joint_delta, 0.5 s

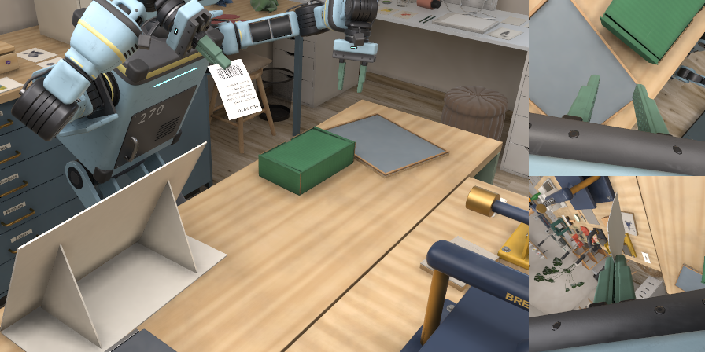R joints 141 49 -60 106 -104 96 -26, 539 -244 397, 80 11 -59, -60 22 -77, 0. L joints 131 48 -79 85 106 -98 -32, 560 270 181, 6 -25 -97, -96 -28 1, 43. Torso joints 384. Base. Camera 1248 -1100 808, -50 70 -52, 81 58 0

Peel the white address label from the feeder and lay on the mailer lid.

R500501501501501500500499 L501500500502500500502500 B501516495
